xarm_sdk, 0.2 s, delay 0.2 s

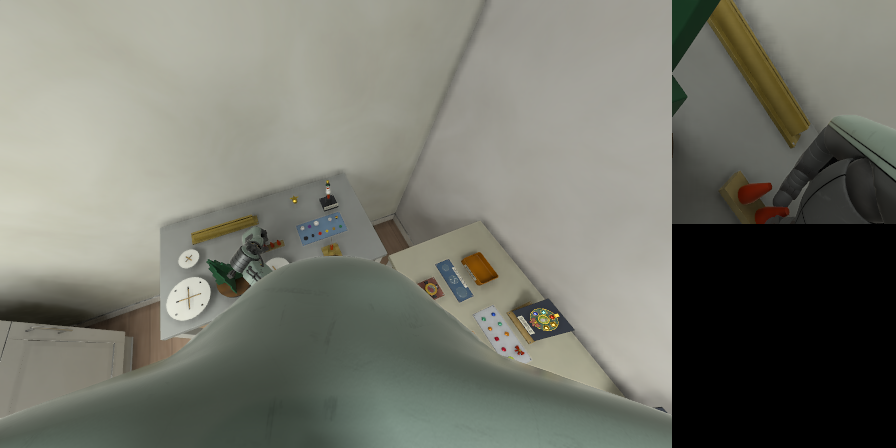R 494 308 841, 21 -24 -95, 86 50 6, 1, tips 19 42 148, 21 70 150, 8 53 89, -13 49 79. Base. Camera 96 0 1728, 49 0 -87, -1 -100 0
arm.set_servo_cartesian([493.7, 307.8, 840.7, 176.2, 17.9, 119.0])
arm.set_gripper_position(4)
arm.move_thumb(19.3, 41.6, 148.4)
arm.move_index(21.5, 69.7, 150.0)
arm.move_middle(8.3, 52.8, 89.2)
arm.move_ring(-13.4, 48.6, 79.3)
base.move(0.0, 0.0, 0.0)

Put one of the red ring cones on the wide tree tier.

arm.set_servo_cartesian([493.8, 307.9, 843.4, 176.2, 17.9, 119.0])
arm.set_gripper_position(0)
arm.move_thumb(20.3, 51.6, 145.3)
arm.move_index(22.5, 60.7, 147.0)
arm.move_middle(8.4, 52.0, 82.3)
arm.move_ring(-13.4, 48.7, 73.7)
